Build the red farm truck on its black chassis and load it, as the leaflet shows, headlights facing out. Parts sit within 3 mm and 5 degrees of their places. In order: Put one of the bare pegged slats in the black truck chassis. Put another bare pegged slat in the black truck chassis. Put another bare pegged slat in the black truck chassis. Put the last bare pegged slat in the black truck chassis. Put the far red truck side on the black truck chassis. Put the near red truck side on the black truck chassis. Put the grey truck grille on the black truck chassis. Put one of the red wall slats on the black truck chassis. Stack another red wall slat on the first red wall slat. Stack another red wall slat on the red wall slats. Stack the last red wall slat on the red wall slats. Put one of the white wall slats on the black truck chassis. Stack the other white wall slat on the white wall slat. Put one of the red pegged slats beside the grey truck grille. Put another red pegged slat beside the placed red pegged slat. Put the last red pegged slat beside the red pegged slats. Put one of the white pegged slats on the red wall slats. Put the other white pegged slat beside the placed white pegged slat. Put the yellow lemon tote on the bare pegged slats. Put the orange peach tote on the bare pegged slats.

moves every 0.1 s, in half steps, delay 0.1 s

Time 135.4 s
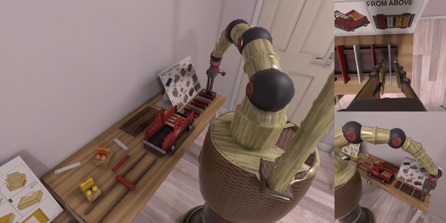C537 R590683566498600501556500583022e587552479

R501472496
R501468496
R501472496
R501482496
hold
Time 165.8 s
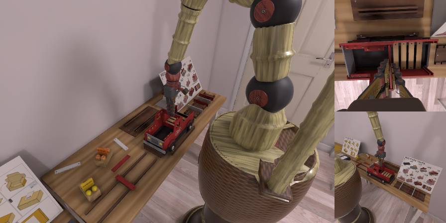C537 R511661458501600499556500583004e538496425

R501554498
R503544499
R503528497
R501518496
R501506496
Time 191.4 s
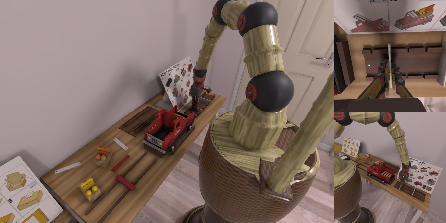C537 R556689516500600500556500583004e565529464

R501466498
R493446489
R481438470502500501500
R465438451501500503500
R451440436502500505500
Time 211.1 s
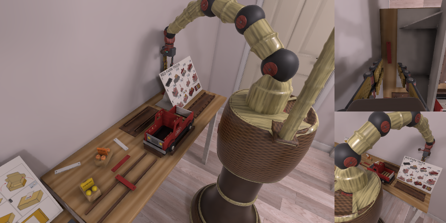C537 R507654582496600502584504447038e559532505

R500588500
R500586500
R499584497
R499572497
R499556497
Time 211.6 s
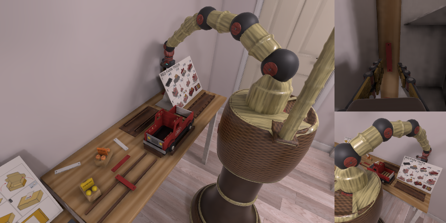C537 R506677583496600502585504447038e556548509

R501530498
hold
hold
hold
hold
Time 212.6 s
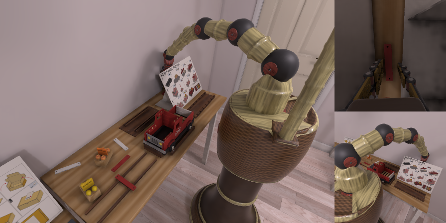C537 R505689584496600502585504447038e556558510

R501516496
R501508496
R501502496
hold
hold
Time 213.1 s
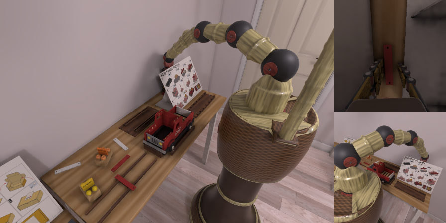C537 R505693584496600502585505447038e555561510

R501496496500502500478
hold
hold
hold
hold
hold
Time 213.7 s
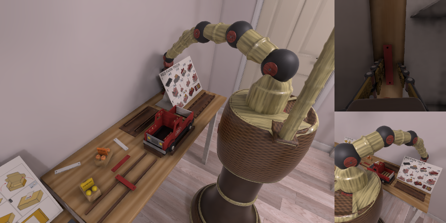C537 R505693584496600502584504446028e555561510

hold
hold
R503492497
R503472497502500501493
R504444495502500501504
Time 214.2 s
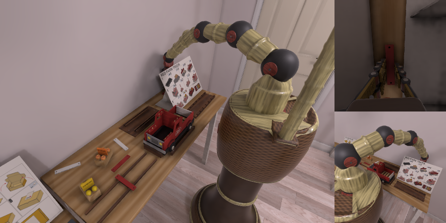C537 R506692584496600503584505446021e555559510

R500414487
R497398478498502499500
R488392464498504499500
R478398449498504499500
R465412432499504497500
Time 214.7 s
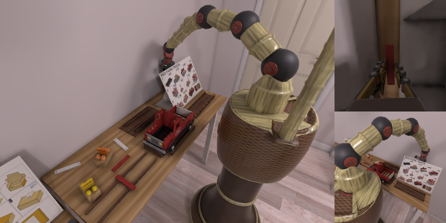C537 R503669577495600504583506444021e556537504

R455428418497502497500
R448440409
R446442408
R449444407496500499500
R449448405
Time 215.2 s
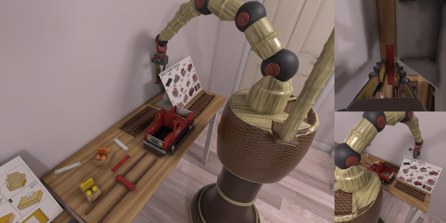C537 R491653556497600503582504444021e550521491

R448458403497500497500
R447466400497500497500
R449474394495500496500
R451476393497500497500
R462480388
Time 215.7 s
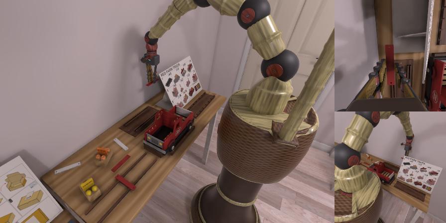C537 R477646531500600501582501443021e544513477

R471482387498500499500
R483488383
R490490386498496499500
R501494398498484499500
R507498415498470499500
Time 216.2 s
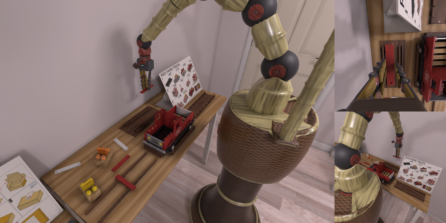C537 R473643503500600501585500447021e542505462

R515500429497462501500
R518502432497460501500
R520502433500460500500
R520502433500460500500
R520504433500460500500
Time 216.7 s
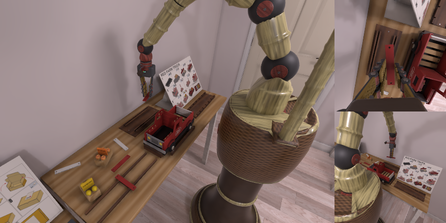C537 R477644485500600501598500479021e543499453

R518502432498460499500
R520502433498460499500
R520502433498460499500
R520502433500460500500
R519502435500460500500
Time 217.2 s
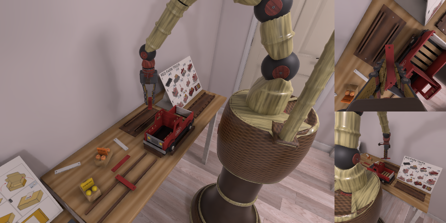C537 R481646468500600500599500514021e545496445

R520502433498460499500
R519502435498460499500
R519502437498460499500
R520506439500460500500
R521516435500462500500
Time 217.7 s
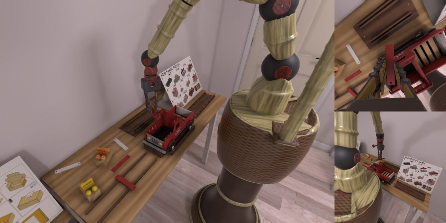C537 R485647452500600501588500548021e546493436

R522526433498464499500
R519532435498464499500
R520534439497462501500
R518532443499462502500
R517530447499464502500
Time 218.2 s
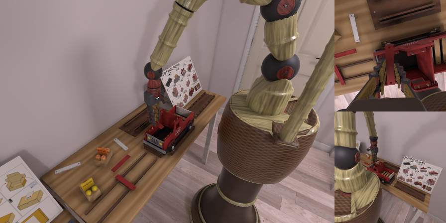C537 R490657434500600501565499576021e543496428

R516530457498472499500
R512528468498482499500
R506518483
R504506495499496502500
hold
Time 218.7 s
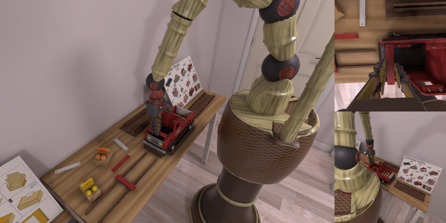C537 R491662428500600500556500583021e540500425

hold
hold
hold
hold
R503498503
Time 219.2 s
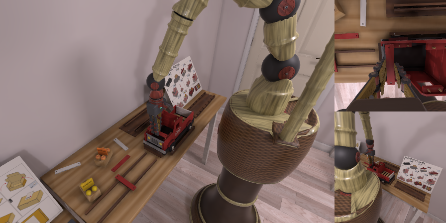C537 R491662428500600500556500583021e540499425

hold
hold
hold
hold
R503508503
R504518506500502500500
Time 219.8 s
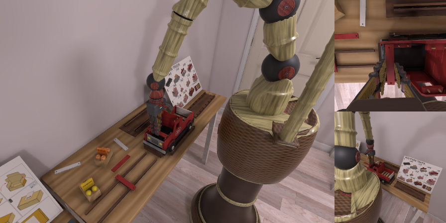C537 R492662428500600500556500583021e540500425

R504522506
R501514503
R502512501
R504510501
R502506501
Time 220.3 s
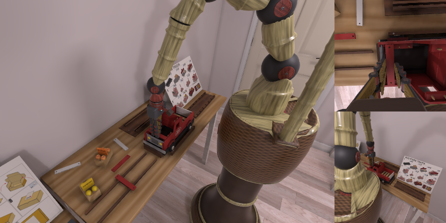C537 R492668429500600500556500583021e537504425

hold
hold
R502500501500500500510
hold
hold
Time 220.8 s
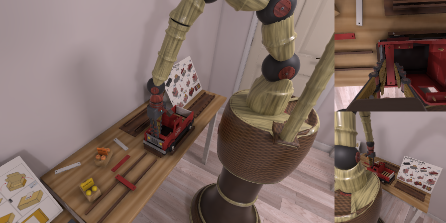C537 R492668429500600500556500583023e537504425

hold
hold
hold
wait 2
R501476498500500500506
R495460490
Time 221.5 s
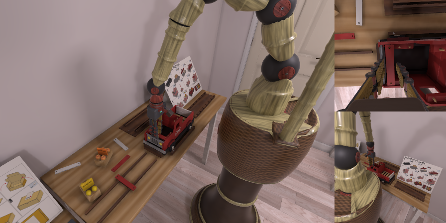C537 R492668429500600500556500583032e538503425

R479462465
R463486438
R450508420
R446524415
R446530415
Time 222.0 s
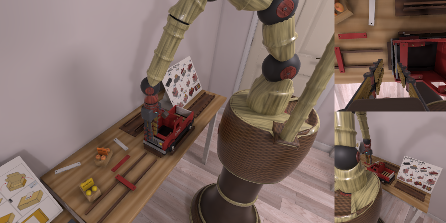C537 R483664416500600501556499583038e534505416

R447528417
R451526418
R449526418
R450528416
R448528415
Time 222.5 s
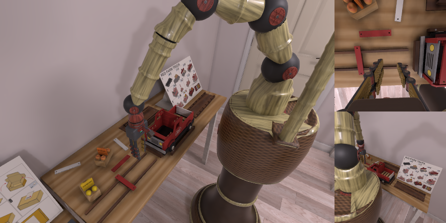C537 R469672394501600501556499583038e526517402

R449528418
R451526423
R461520437
R472512454
R487504476
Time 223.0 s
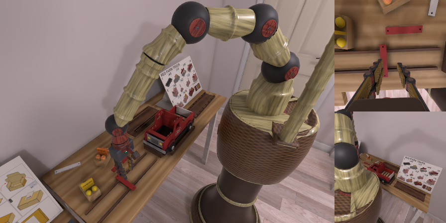C537 R457680375501600501556499583038e521529392

R498498493
R504496501
hold
hold
R502498501500490500540
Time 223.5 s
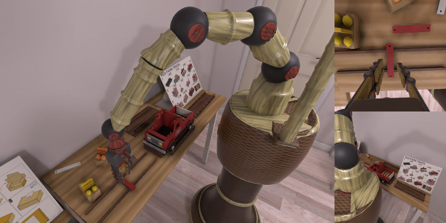C537 R456680373500600500556500583038e520529392

R502498501500480500540
R502498501500470500540
R503498503500464500540
R503500503500460500540
R504500501500460500540
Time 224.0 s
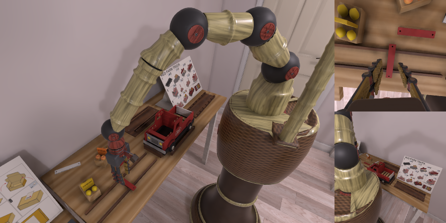C537 R456681373500600501537499593050e520530392

R504500501497460501540
R504500501497460501540
R504500501500460500540
R502498501502460501540
R502498501500460500538
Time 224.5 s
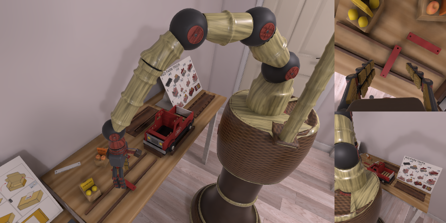C537 R456682373500600500502500600094e520530392

R504500501500460500500
R503500503500460500500
R502500501500462500500
R502500501500462500500
R504500501500462500500
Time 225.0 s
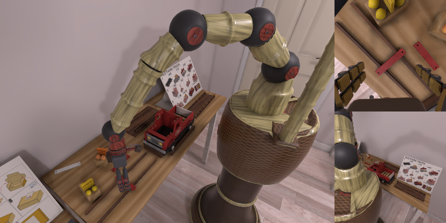C537 R456683373501600500467500594128e520531391

R504500501499460502500
R504498501499460502500
R504498501500460500500
R502498501500462500500
R502500501500462500500
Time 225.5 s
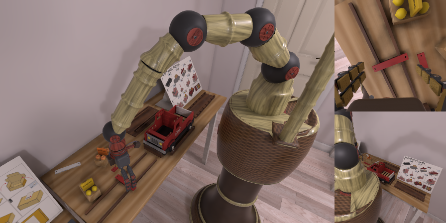C537 R456683373500600500436500577128e520532391

R502500501500464500500
R504500501500470500500
R504498501499476502500
hold
R502496501500496500500
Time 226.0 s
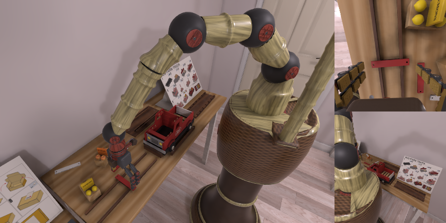C537 R456684373500600500418500557128e520532391

hold
hold
hold
R503494503
R503498503
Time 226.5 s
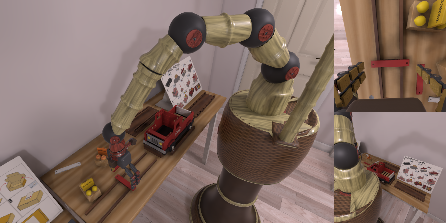C537 R456684373500600500418500557128e519532391

R504514501
R502530501
R502536501
R502530501
R504524501
